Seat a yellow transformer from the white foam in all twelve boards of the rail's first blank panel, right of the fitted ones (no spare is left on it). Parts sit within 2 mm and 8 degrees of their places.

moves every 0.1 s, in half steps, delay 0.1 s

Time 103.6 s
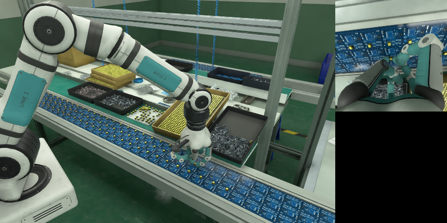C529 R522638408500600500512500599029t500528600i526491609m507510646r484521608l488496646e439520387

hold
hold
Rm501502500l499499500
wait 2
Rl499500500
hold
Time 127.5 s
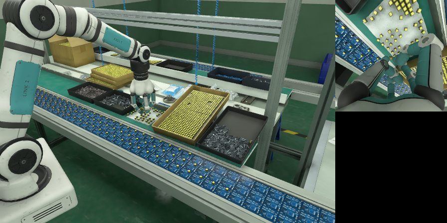C529 R475624477500600500581500441029t500528600i526491609m507510647r484521608l488496647e418516404

R540500394498488501500
R548500400498486501500
R558502404498486501500
R565500408500488500500
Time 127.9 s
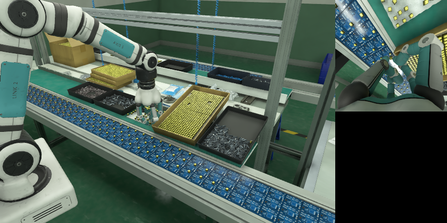C529 R483624455500600500586500449029t500528600i526491609m507510647r484521608l488496647e417513394

R570502413499488498500
R575502416498488499500
R576502418498488499500
R578502419500488500500
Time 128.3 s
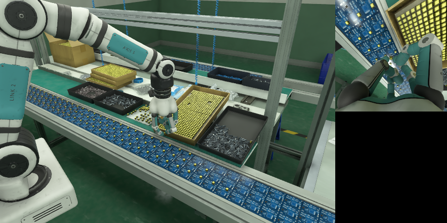C529 R498625437500600500590500457029t500528600i526491609m507510647r484521608l488496647e421514391

R576502420500486500500
R578502419499486498500
R576502420499488498500
R576504420498488499500
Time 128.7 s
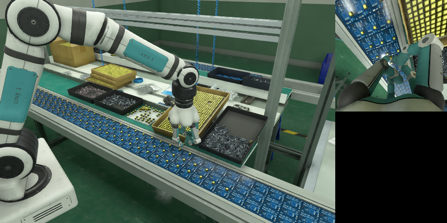C529 R515626420499600501594501466029t500528600i526491609m507510647r484521608l488496647e431516388

R576506420498488499500
R575508422499488498500
R568518428499486498500
R556528440499486498500
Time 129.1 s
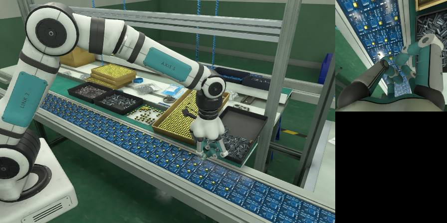C529 R532627403500600500597500475029t500528600i526491609m507510647r484521608l488496647e442522385

R534534464499490498500
R511534487499494498500
R498526499
R496518501500498500500
